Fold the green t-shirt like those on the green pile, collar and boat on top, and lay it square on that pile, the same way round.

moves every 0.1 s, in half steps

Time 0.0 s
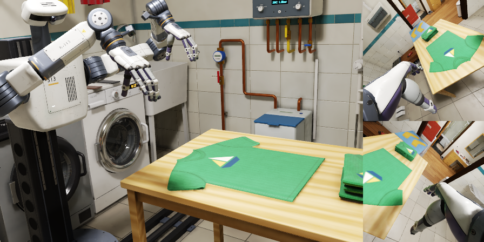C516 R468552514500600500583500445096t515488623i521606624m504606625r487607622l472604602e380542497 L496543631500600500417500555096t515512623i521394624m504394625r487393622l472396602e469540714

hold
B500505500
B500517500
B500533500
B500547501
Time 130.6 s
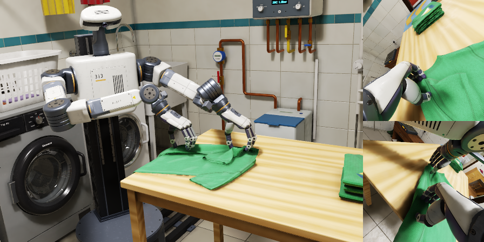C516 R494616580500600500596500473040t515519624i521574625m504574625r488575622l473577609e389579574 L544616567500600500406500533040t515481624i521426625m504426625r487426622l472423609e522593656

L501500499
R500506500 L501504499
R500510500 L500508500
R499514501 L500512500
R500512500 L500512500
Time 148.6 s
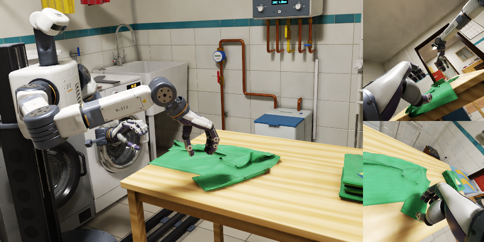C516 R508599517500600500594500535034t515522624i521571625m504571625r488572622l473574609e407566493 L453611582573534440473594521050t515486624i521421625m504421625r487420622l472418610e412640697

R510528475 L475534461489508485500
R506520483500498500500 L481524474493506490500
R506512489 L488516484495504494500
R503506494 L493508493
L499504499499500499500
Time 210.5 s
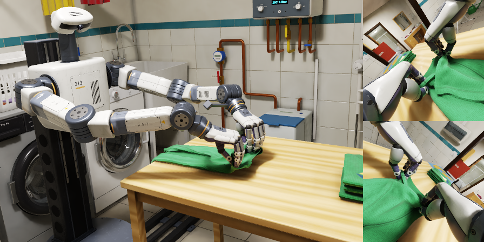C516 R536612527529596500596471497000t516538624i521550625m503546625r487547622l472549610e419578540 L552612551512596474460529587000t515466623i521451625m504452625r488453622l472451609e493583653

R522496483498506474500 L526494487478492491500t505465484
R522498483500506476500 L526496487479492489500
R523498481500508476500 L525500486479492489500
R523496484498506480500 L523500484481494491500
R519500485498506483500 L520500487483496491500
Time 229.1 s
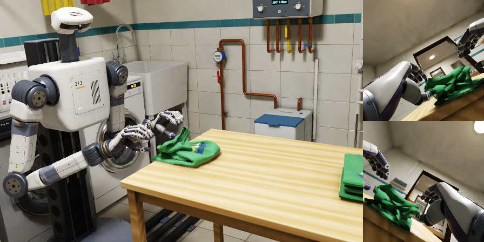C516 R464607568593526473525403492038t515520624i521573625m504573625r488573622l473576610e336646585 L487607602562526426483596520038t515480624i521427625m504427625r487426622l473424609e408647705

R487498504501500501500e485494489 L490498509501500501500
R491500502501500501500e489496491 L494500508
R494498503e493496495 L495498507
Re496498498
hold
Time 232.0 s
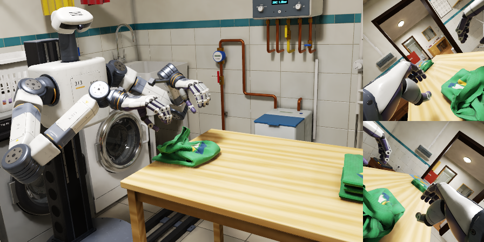C516 R479585549552584487582446481038t515520624i521573625m504573625r488573622l473576610e373602522 L510585595532584457451554568038t515479624i521427625m504427625r487426622l473424609e489611698

R517498489507498531500 L518496487526502520500
R516498491509498530500 L516496488525502518500
R516496491507498529500 L513498488525502518500
R515498492506498530500 L512498489525502518500
R513498494506498530500 L510498491525502518500
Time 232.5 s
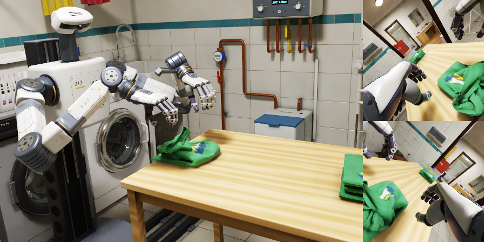C516 R482585548528596493594471480038t515520624i521573625m504573625r488573622l473576610e384593521 L513585593517596476445529578038t515479624i521427625m504427625r487426622l473424609e495601688

R510498496506498527500 L507498493523502517500
R506498497505498523500 L504498496518502514500
R503498497504500516500 L501498499514500509500
R501500499504500510500 L501500499508500506500
R500500500501500504500
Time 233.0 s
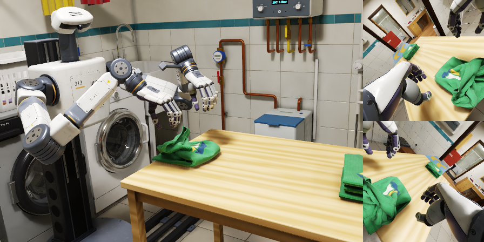C516 R483585547513599498597487480038t515520624i521573625m504573625r488573622l473576610e391587522 L513585593508599489444514582038t515479624i521427625m504427625r487426622l473424609e497595681

R500500500 L500500500
hold
hold
hold
R501502504500498500500t500496500i500504500m500504500r500504500l500504500 L496502498501502501500t500503500i500497500m500497500r500497500l500497500
R502504511500496503500 L492502497
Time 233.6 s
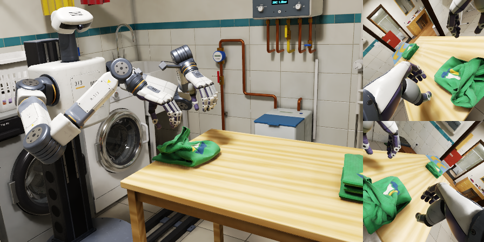C516 R483585548513599497597487481042t515519624i521576625m504576625r488576622l473578610e392587522 L513585593507599489444513582040t515481624i521425625m504425625r487424622l473422609e497595681

R503506521501494504500 L485504495503504500500
R506506527501494504500 L478506493504506502500
R508510533501492504500 L471508492506508503500
R510514537500490506500 L468512491506510503500
R508518539501488507500 L471516492506510503500
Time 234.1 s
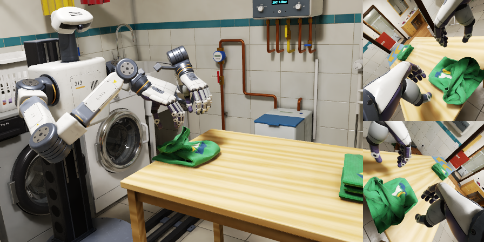C516 R485588555509600498599491488046t515517624i521577625m504577625r487577622l473580610e396588524 L506587591505600493450509586043t515482624i521424625m504424625r487423622l473421609e497595678

R507520537501486507500 L471520492507512505500
R506526533500486508500 L471522492508512506500
R506530530501486510500 L472526493508512506500
R505534526501486510500 L478532496508512503500
R503536519501488507500 L482536498506512503500
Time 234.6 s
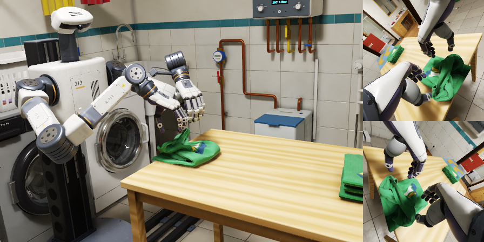C516 R486594562502600500600498499046t515517624i521577625m504577625r488577622l473580610e400589527 L500593590501600498457502590043t515482624i521424625m504424625r487423622l473421609e496597676

R501540513501492504500 L486538499504508502500
R500540508 L489540499
R498536504 L493536501
R499528501 L496530501
R500520500 L499520501
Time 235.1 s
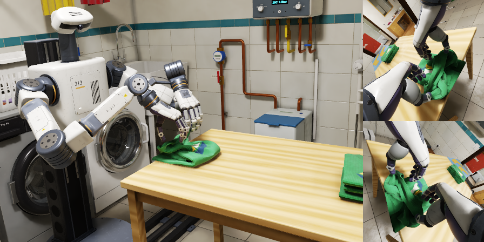C516 R486603565500600500600500502046t515517624i521577625m504577625r488577622l473580610e398594528 L497602590500600500461500592043t515482624i521424625m504424625r487423622l473421609e494602679

R500514500 L499514501
R500506500 L500506500
hold
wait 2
Rt500504500i500496500m500496500r500496500l500499500 Lt500496500i500503500m500503500r500504500l500503500
Rt500506500i500495500m500495500r500494500l500497500 Lt500495500i500505500m500505500r500505500l500505500
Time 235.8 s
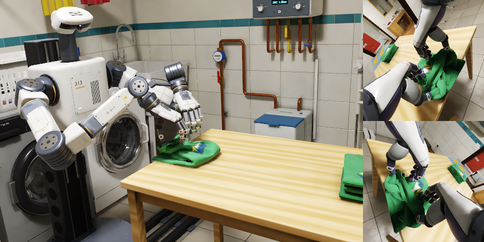C516 R486605565500600500600500502044t515517624i521576625m504576625r488576622l473579610e397595528 L497604590500600500461500592042t515481624i521425625m504424625r487424622l473422609e493603680

Ri500495500m500495500r500494499 Lt500495500m500505500r500505500l500505500
Rt500504500i500495500m500495500r500494499l500497500 Lt500496500i500504500m500505500r500505500l500505500
Rt500503500i500495500m500495500r500495500l500497500 Lt500497500i500504500m500505500r500505500l500505500
Rt500503500i500495500m500495500r500496500 Lt500497500i500504500m500505500r500506500l500505500
Rt500504500i500495500m500495500r500495500l500497500 Lt500497500i500504500m500505500r500506500l500505500
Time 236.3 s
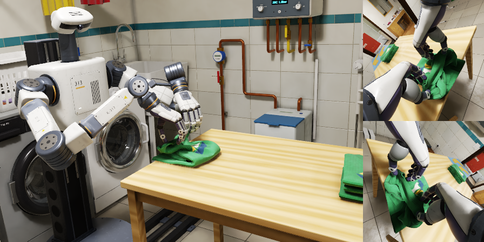C516 R486605565500600500600500502029t515524624i521568625m504568625r488567622l473575610e397595528 L497604590500600500461500592028t515475624i521432625m504433625r487433622l472430609e493603680

Rt500504500i500495500m500495500r500495500l500497500 Lt500497500i500504500m500505500r500506500l500505500
Rt500504500i500495500m500495500r500495500l500497500 Lt499496500i500504500m500505500r500506500l500505500
Rt500504500i500495500m500495500r500495500l500496500 Lt499501500i500504500m500505500r500506500l500505500
Rt500504500i500495500m500495500r500495500l500495500 Li500505500m500505500r500506500l500505500
Rt500504500i500494500m500495500r500495500l500495500 Lt500503500i500505500m500505500r500506500l500505500
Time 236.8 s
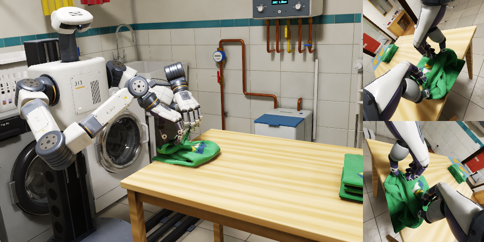C516 R486605565500600500600500502015t515530624i521560626m504560625r488559622l473569610e397595528 L497604590500600500461500592019t515473624i521438625m504441625r487442622l472438609e493603680

Rt500504500i500494500m500495500r500495500l500494499 Li500505500m500505500r500506500l500505500
Rt500504500i500494500m500495500r500495500l500494499 Li500505500m500505500r500506500l500505500
Rt500504500i500494500m500495500r500495500l500494500 Li500505500m500505500r500506500l500505500
Rt500505500i500494499m500495500r500495500l500496500 Li500505500m500505500r500505499l500506500
Rt500505500i500493498m500494500r500495500l500495500 Li500505500m500505500l501506500
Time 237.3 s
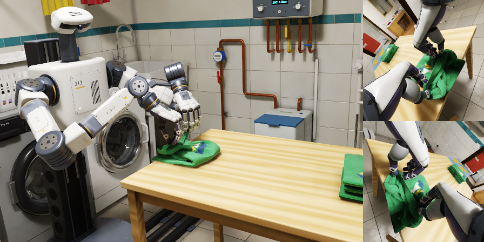C516 R486605565500600500600500502001t515536624i521551626m504552626r487551622l472560609e397595528 L497604590500600500461500592012t515475624i521446626m504449626r487452622l472447609e493603680

Rt500505500m500494500r500496500l500495500 Li500506499m500505499
Rt500506500l500495500 Li500506499m500503500
Rt500508499l500495500 Lt501486498i499506498m500503499
Rt500509499l500495500 Lt503472492i498511495m501505497
Rt500509498i499497499m500498499l501495500 Lt504463484i498516491m501509494
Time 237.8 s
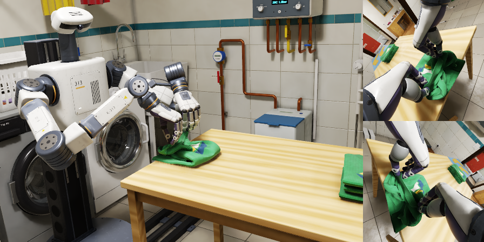C516 R486605565500600500600500502000t515538626i521550626m504547626r487547622l472552609e397595528 L497604590500600500461500592000t515467623i520453624m504454625r487453621l473451609e493603680

Rt502522492i499490496m501495497 Lt504466484i499518491m501510494
Rt504533483i498483492m501491494 Li499518491m500510495
Rt505536479i497479490m501490493
Lt504467484i498519490
Rt505532481
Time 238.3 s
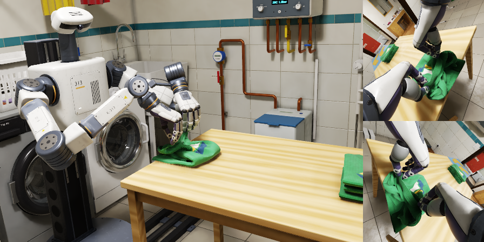C516 R486605565500600500600500502000t514547623i522550625m504547625r487547622l473549609e397595528 L497604590500600500461500592000t516465623i521453625m506453626r487453621l473451609e493603680

Rt506531482
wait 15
R496498501500500497500 L497498500497498500500
R493496504500500494500 L494496503496498498500
R487494506499502490500 L490496507492498497500
R483490508499504487500e476504489 L487494509487498495500
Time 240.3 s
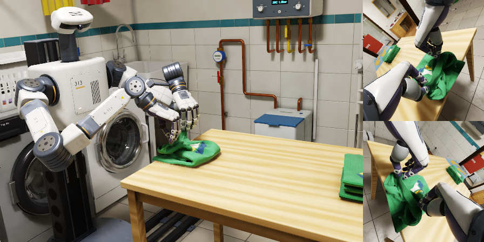C516 R484604565505600500600495501000t514547623i522549625m504547625r487547622l473549609e396596528 L496603591502600496459504591000t516465623i521453625m506453626r487453621l473451609e493604681

R477490510501504483500 L484494509485496492500
R474488510499504482500 L483492511483494491500
R474492510501504480500 L480496510482494492500
R474494510501504480500 L480496510482496492500
R475500512501504480500 L481500512482496492500
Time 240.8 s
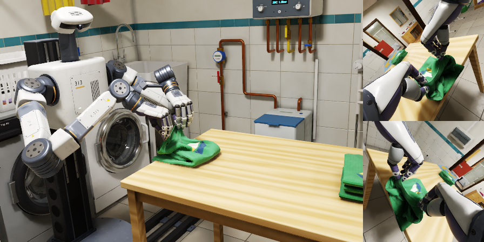C516 R478601568521598500598479498000t514547623i522549625m504547625r487547622l473549609e387600525 L492601593509598481457521588000t516465623i521453625m506453626r487453621l473451609e491609687

R475502512498504480500 L481502512482496492500
R475504512498504480500 L481504512482498492500
R477506510498506480500 L483504511483498491500
R477508510498506480500 L481506509483498491500
R478508509499504482500t501496501i499501500m500503500r500504500l500504500 L481510509483498491500
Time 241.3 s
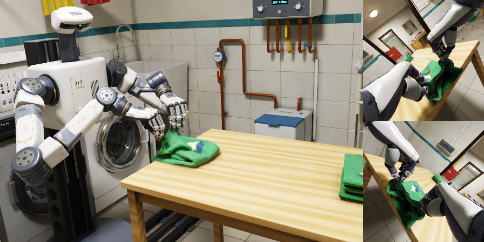C516 R473602571538592497592462494000t514547623i522549625m504547625r487547622l473549609e378606525 L487602595517593467457537582000t516465623i521453625m506453626r487453621l473451609e486615695

R481510509501504483500 L484510509485498492500
R485510508501504486500t501499500i499499499r500503500 L488510508486498494500
R490508507499502490500t503520491i498487494m501496497 L491506505490498495500
R493504504499502493500t503521491m501495497 L494506503494498497500
Rt502514494i499491496m500497498 L497502503
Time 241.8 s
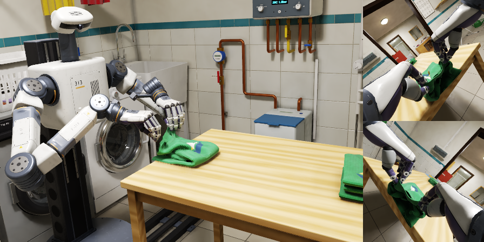C516 R470604572547588495588453492000t514547623i521552626m504550625r487551622l473553609e371611527 L485604596522589459458546578000t516465623i521453625m506453626r487453621l473451609e481620701

Rt502504499i500495499m500499500
Rt501500499i500497499m500500501
Rt500499499i499497499
Rt500498500i499499500m500501500
Rt501501500i500501500m500501500
Rt501503499i501500500
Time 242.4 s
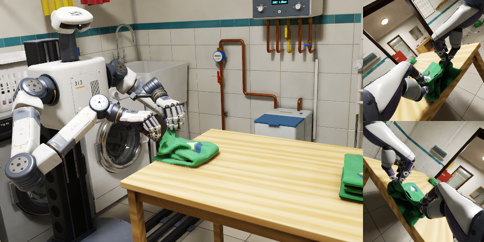C516 R470604572547588495588453491000t513542624i522550625m504551626r487551622l473553609e371611527 L485604596522589459457546578000t516465623i521453625m506453626r487453621l473451609e481620701

Rm500499500
Rt501502499i500501500
Rt501503499m500499499
Rt501503499
hold
Rt501503499
Rm500499500
hold
hold
Ri501502500
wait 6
Rt500502498
hold
Rt500502499
Ri502505502l500501500
R500498500500500503500t500494501i501511503m500507501r500507501l498507501
R500494500500500506500t500481501i501522502m500519501r500518501l498514501
R501490499501500507500t500474501i501525500m500520500r500522500l500522500
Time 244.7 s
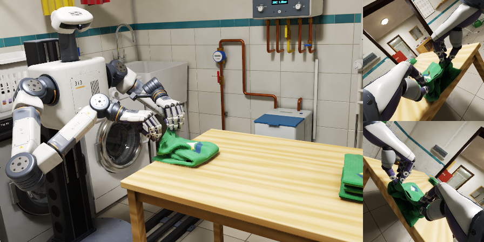C516 R470604572545589495589454492009t513535623i523560628m503558626r487559623l471560610e372610527 L485604596522589459457546578000t516465623i521453625m506453626r487453621l473451609e481620701

R501488499501500510500i500518498m501513499r500514499
R501486499501500513500t501490500i498509498m501510499r500510499l501511499
R503484500501500513500t501497500l501505499
R503484500502498514500t501500500r500503500
R504486499502496514500
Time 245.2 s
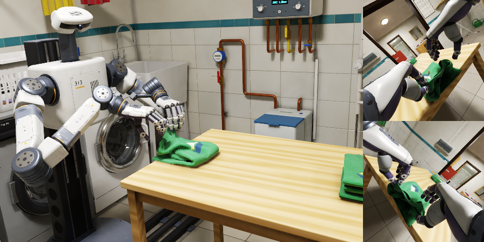C516 R470601572537593496592462491046t514516624i522577626m504575625r487577622l472578609e378606526 L485604596522589459457546578000t516465623i521453625m506453626r487453621l473451609e481620701

R506488497499496514500
R507490499501496513500i500499500
R507492499501498513500t501501501i499499500
R506492497501498510500
R504496499501498507500
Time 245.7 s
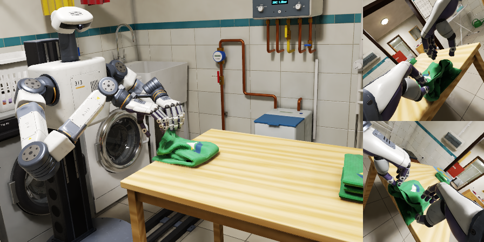C516 R472598572526597498596474494045t515517624i521577626m504576625r487577622l473579609e384601525 L485604596522589459457546578000t516465623i521453625m506453626r487453621l473451609e481620701

R501498499
R501500499500500503500
hold
hold
hold
R503498500
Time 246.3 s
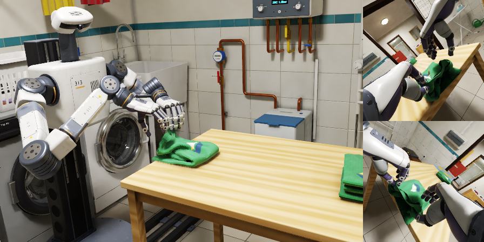C516 R472598571523597499597477494044t515517625i521576626m504576625r487577622l473579609e385601525 L485604596522589459457546578000t516465623i521453625m506453626r487453621l473451609e481620701

R509496498500500503500
R516494496501500507500
R520494495501500510500
R519502497499500511500
R513512496499500511500
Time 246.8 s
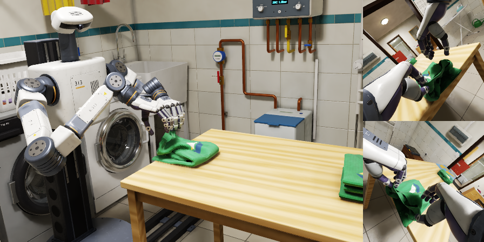C516 R475597571518598499598482494044t515517625i521576626m504576625r487577622l473579609e390598526 L485604596522589459457546578000t516465623i521453625m506453626r487453621l473451609e481620701

R507522499
R503528497
R500528500 L499500499
R500524500
R500516500
